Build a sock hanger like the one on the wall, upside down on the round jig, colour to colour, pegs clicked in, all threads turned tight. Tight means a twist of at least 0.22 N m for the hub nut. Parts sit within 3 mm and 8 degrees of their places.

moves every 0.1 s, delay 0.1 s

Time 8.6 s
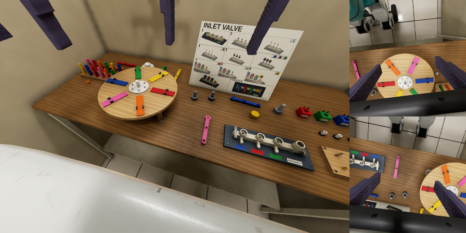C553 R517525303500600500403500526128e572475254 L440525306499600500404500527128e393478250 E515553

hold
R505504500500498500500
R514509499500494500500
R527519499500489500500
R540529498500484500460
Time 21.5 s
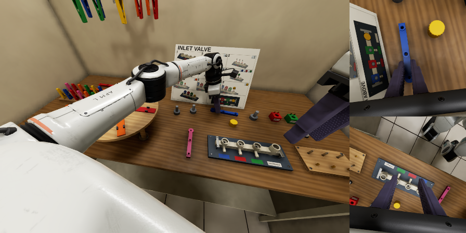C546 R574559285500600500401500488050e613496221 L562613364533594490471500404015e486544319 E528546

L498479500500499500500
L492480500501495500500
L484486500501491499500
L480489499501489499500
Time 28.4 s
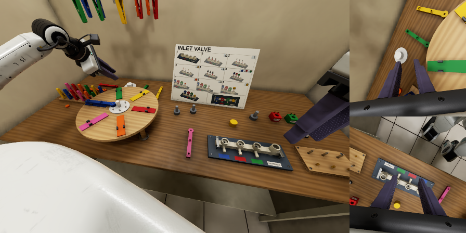C546 R574559285500600500401500488050e613496220 L427575392519577561535552422030e379544288 E528546

L512517519508540519500
L513520517509540521500
L513522515511540522500
L514524514512539521500
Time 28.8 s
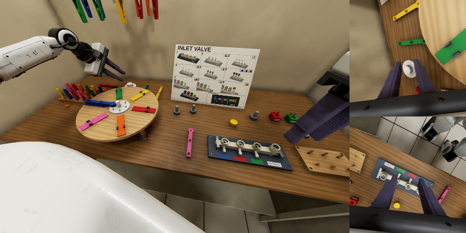C546 R574559285500600500401500488050e613496221 L432583401532578553470562427030e383537295 E528546

L516523513512538520500
L517521512512538520500
L517518511510537520500
L517515509505533522500e528496526
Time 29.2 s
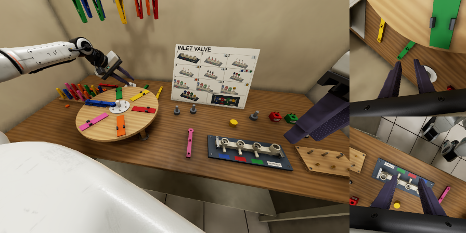C546 R574559285500600500401500488050e613496220 L438593406537580546420553471030e390532304 E528546

L517511506502530524500e532496527
L515508504500526526500e534493524
L513505504500522526500e535489521
L509505504501515520500
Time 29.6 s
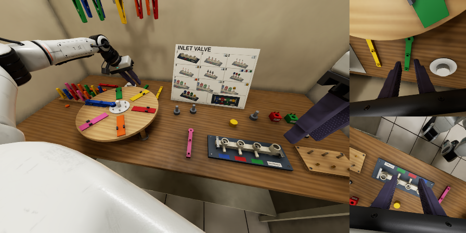C546 R574559285500600500401500488050e613496220 L446598409526590534404522516030e404530316 E528546

L505505503502509513500
L502504501501505506500
hold
hold
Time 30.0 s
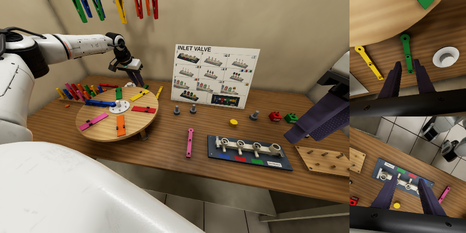C546 R574559285500600500401500488050e613496221 L448600411511594532405500532030e412527320 E528546

L500507500
L499514500
L499520500
L500522500
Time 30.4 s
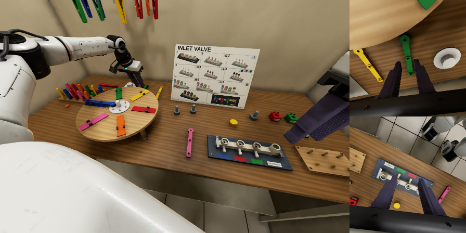C546 R574559285500600500401500488050e613496221 L448603411512594532405501532030e412528320 E528546

L500521500
L500517500
L500509500
hold
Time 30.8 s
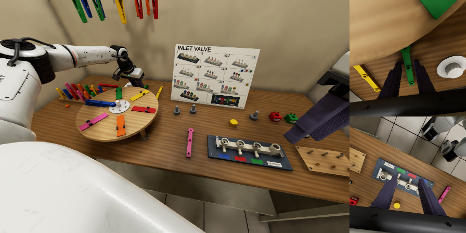C546 R574559285500600500401500488050e613496220 L448612410512594532405501532030e413532321 E528546

L500500500
hold
L499500500500499501470
hold
hold
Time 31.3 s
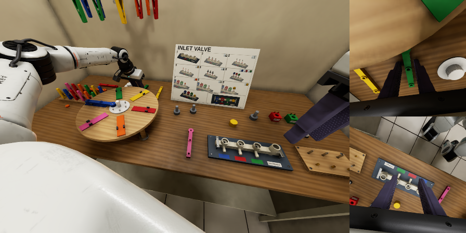C546 R574559285500600500401500488050e613496221 L448613411511594532405500532030e413532321 E528546

hold
hold
hold
L500498500
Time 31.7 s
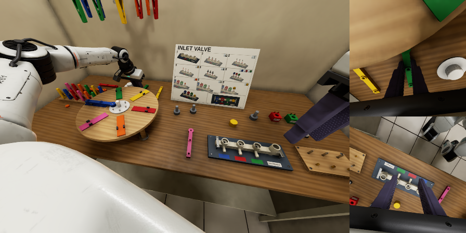C546 R574559285500600500401500488050e613496221 L448613411511594532405500531015e413532321 E528546

L500488500
L500476500502500498500
L497463501511496492500
L494453501521491486500
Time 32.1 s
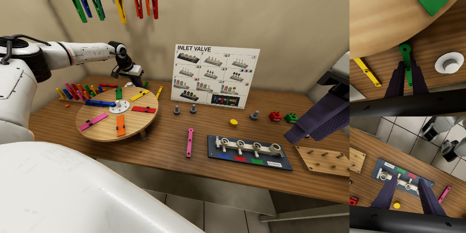C546 R574559285500600500401500488050e612496220 L448605411513593536405501531015e411530320 E528546

L494449498524491484500
L495451495520493486500
L495458492514495491500
L495467490508495495500
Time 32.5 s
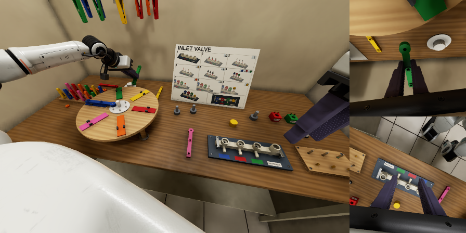C546 R574559285500600500401500488050e613496221 L445584410524572565403513521015e390532304 E528546

L494476487502495498500
L494481485498494499500
L493486481495493500500
L493490478493492501500
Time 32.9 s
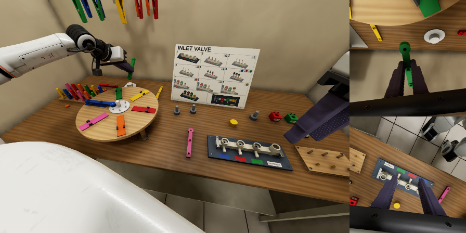C546 R574559285500600500401500488050e613496221 L442573403520570569402516512015e384535298 E528546

L493495475491491502500
L493500474490491502500
L494503471489491502500
L494507467488490503500
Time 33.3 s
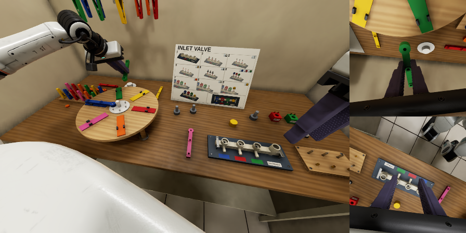C546 R574559285500600500401500488050e613496221 L439571392510579561401515497015e384535297 E528546

L494511459486487504500
L493516447482484505500
L493518448483485505500e503494502
L495516461487489503500e501496501
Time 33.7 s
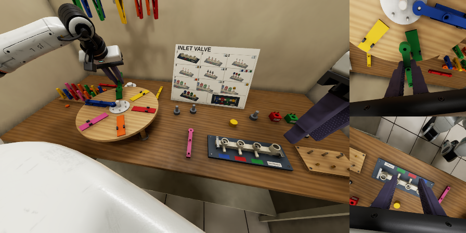C546 R574559285500600500401500488050e613496221 L436577372494590542404505474015e384534297 E528546

L498512477492494502500e501498501
L499507490496498501500
hold
hold
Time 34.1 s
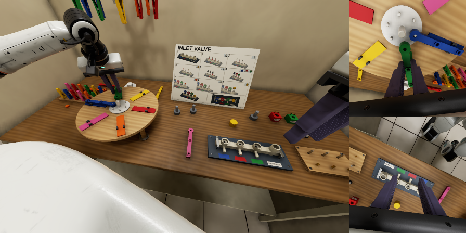C546 R574559285500600500401500488050e613496221 L435581363488594533406500466015e384533298 E528546

hold
L501506500500499499500
L501512500
L500513500
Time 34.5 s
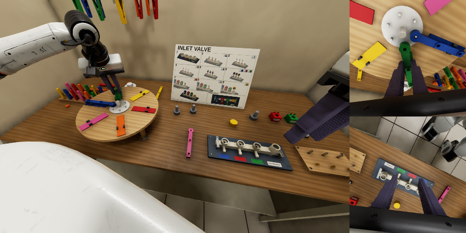C546 R574559285500600500401500488050e613496221 L435582363489594532406501465015e384533297 E528546

L500510500
L501506500
hold
hold
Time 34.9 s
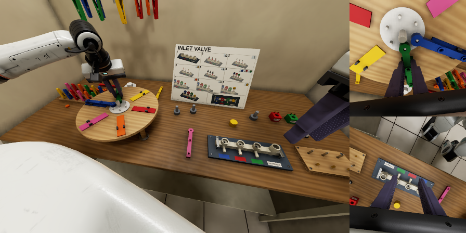C546 R574559285500600500401500488050e613496221 L435586363489594532406501465015e384535297 E528546

L500500500500500500515
hold
hold
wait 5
L502491494
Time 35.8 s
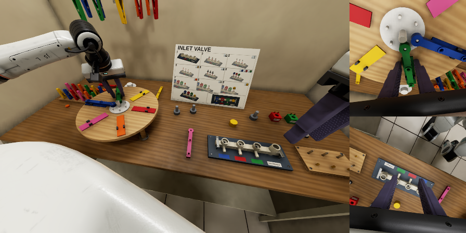C546 R574559285500600500401500488050e613496221 L435586363489594532406501465030e384535297 E528546

L505480487
L510471480500503500500
L516468474498507500500
L524472470496512499500
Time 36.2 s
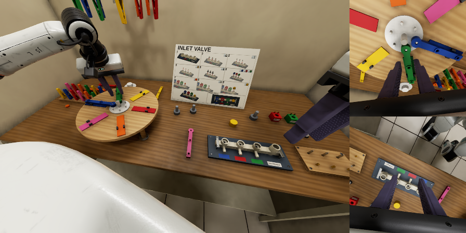C546 R574559285500600500401500488050e613496221 L438578358490594533406501467030e384534297 E528546

L532479469495519499500
L541485466494526500500e509482508
L548489462492532500500
L553490459491536501500
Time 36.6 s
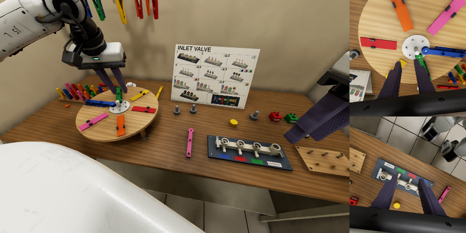C546 R574559285500600500401500488050e613496221 L452568344499596528400500494030e387528299 E528546

L555491458490538502500
L555491457490538504500e535465521
L554490457491538505500e543463521
L553489457492538505500e550466520
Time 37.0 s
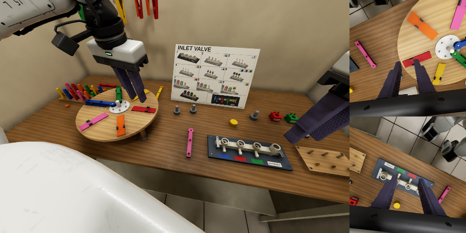C546 R574559285500600500401500488050e613496221 L475564326506599513412499548030e399515307 E528546

L550491460493536505500e554471517
L539493469495528504500
L526495479497519503500
L513498490498509501500
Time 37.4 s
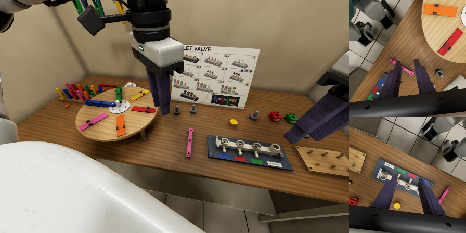C546 R574559285500600500401500488050e612496221 L495559309501600502448499585030e420502314 E528546

L504500497
L501500500
hold
L501500500500500500500
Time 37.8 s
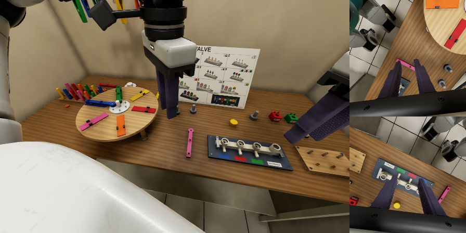C546 R574559285500600500401500488050e613496221 L498559306500600500455500589030e425501315 E528546

B500500496
B500500489
B500500481
L500500500 B500500473
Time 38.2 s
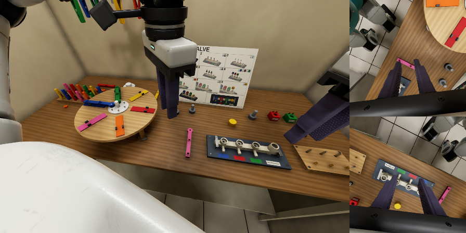C546 R574559285500600500401500488050e613496220 L499559306500600500455500589030e425501315 E528546

B500500465
R501500499 B500500458
L501500500 B500500451
B500500445
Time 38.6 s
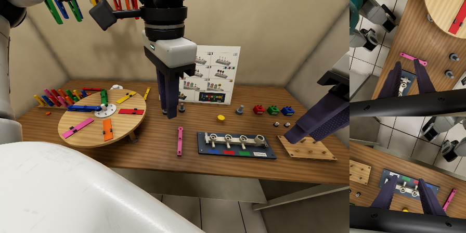C546 R574559285500600500401500488050e613496220 L499559307500600500455500589030e425501315 E528546

B500500440
L500500500500501500500 B500500435
B500500430
B500500426
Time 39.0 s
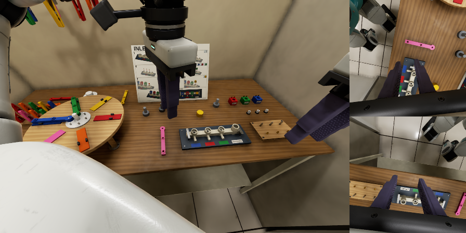C546 R574559285500600500401500488050e613496220 L499559307500600500455500589030e425501316 E528546

B500500423
B500500421
B500500420
B500500419
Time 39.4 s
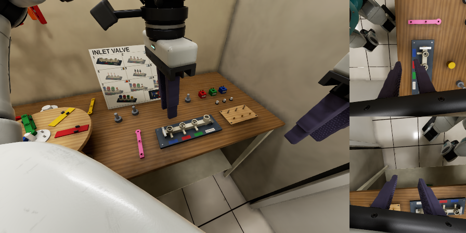C546 R574559285500600500401500488050e613497220 L499559307500600500455500589030e425501316 E528546

B500500419
L501500500 B500500420
B500500422
L500500500 B500500425
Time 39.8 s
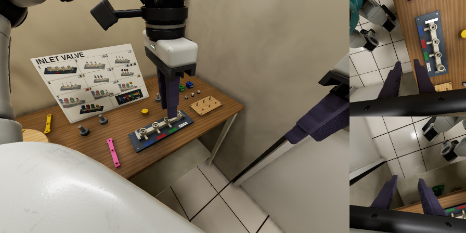C546 R574559285500600500401500488050e613497220 L499559307500600500455500589030e425501316 E528546

B500500428
B500500431
B500500436
B500500442
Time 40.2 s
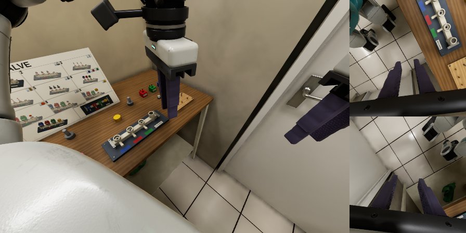C546 R574559285500600500401500488050e613497220 L499559307500600500455500589030e425501316 E528546

L499500500 B500500448
B500500454
B500500461
B500500468
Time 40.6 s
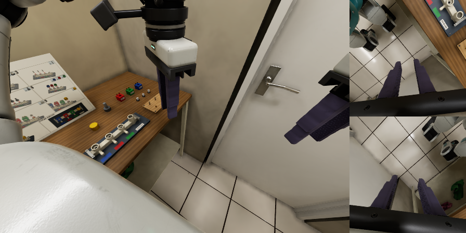C546 R574559285500600500401500488050e613497220 L499559307500600500455500589030e425501316 E528546

B500500475
R499500501 B500500483
L499500500 B500500492
B497500498
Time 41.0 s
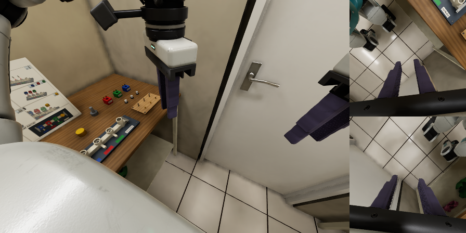C546 R574559285500600500401500488050e613496220 L499559307500600500455500589030e425501316 E528546

B489500500
B477500500
B465500500
B455500499
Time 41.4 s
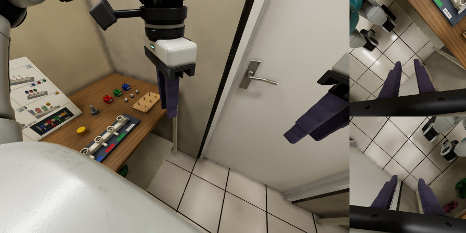C546 R574559285500600500401500488050e612496220 L498559306500600499455500589030e425501315 E528546

B448500499
B442500499
B438500499
B436500499
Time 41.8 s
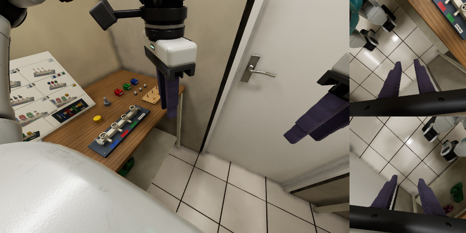C546 R574559285500600500401500488050e612496220 L499559307500600500455500589030e425501315 E528546

B437500499
L500500500500499500500 B440500499
B446500500
L500500501500500500500 B454500500
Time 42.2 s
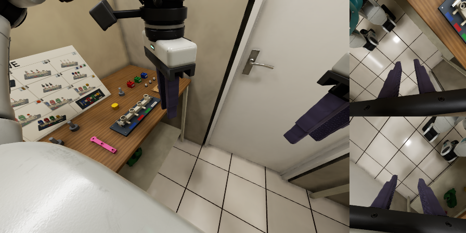C546 R574559285500600500401500488050e613496221 L499559307500600500455500589030e425501316 E528546

B463500500
B473500499
B485500499
L501501501 B495500502
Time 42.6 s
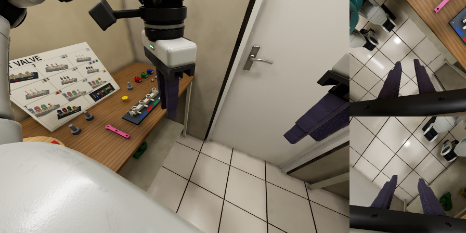C546 R574559285500600500401500488050e613497221 L499559307500600500455500589030e425501316 E528546

B501500508
B501500518
B500500529
B499500540
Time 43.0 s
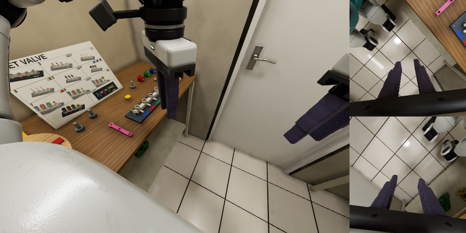C546 R574559285500600500401500488050e612496220 L498559307500600500455500589030e425501315 E528546

R499500501 L499500500 B499500549
B500500556
L499500500 B500500563
R499500500 B500500569
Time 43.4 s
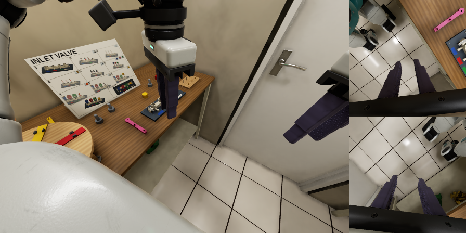C546 R574559285500600500401500488050e612496221 L498559307500600500455500589030e425501316 E528546

B500500573
B500500576
B500500577
B500500577
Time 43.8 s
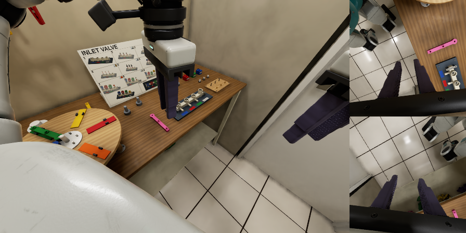C546 R574559285500600500401500488050e612496221 L498559307500600500455500589030e424501315 E528546

B500500575
B500500572
B500500567
B500500561
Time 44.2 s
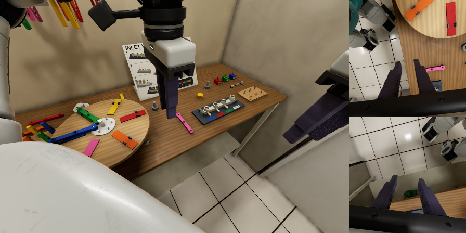C546 R574559285500600500401500488050e612496221 L498559307500600500455500589030e424501316 E528546

B500500553
B500500545
B500500536
R501500500 B500500526
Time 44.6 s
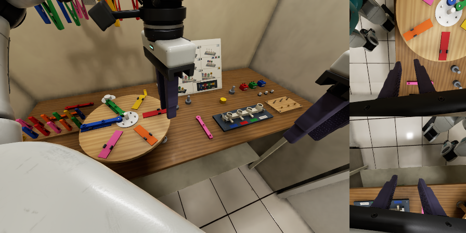C546 R574559285500600500401500488050e612496221 L498559307500600500455500589030e424501316 E528546

L501500500 B500500515
R501500499
hold
hold
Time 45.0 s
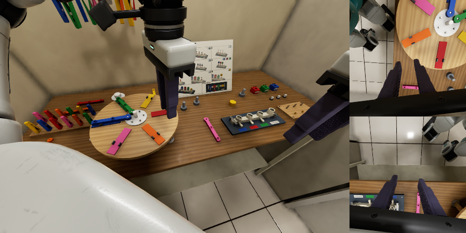C546 R574559285500600500401500488050e613496221 L498559307500600500455500589030e425501316 E528546

hold
L507506506499493501500
L517514512498485503500
L529525520496475505500
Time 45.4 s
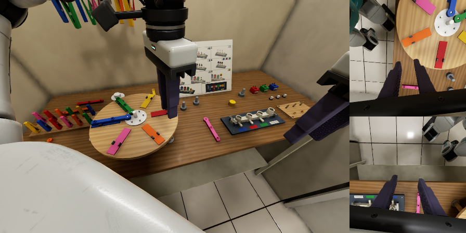C546 R574559285500600500401500488050e613497221 L500560308499600499451500587030e426501316 E528546

L539532526494467506500e547504511
L544536529493463506500e552510511
L546537530492461505500e551518510
L547537530491461503500e548524508
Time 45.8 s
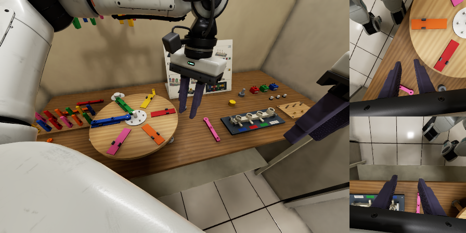C546 R574559285500600500401500488050e613496221 L515573318492599488417500556030e446504321 E528546

L548537530492461502500
L548537530492461500500
L546537528492464499500
L532532520494475498500
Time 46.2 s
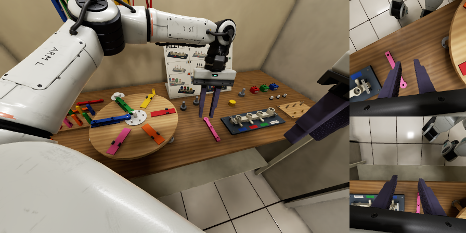C546 R574559285500600500401500488050e612496221 L536589331499596471400499500030e467516323 E528546

L517525511498487498500
L507513505
L502504501500499499500
hold
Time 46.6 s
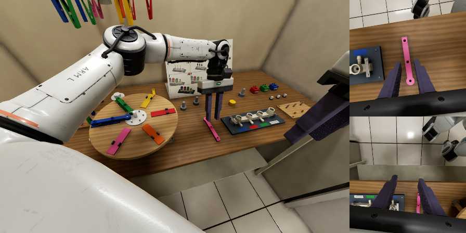C546 R574559285500600500401500488050e613496221 L545600337508594467403500476030e474526323 E528546

hold
L500506500
L500514500
L500520500
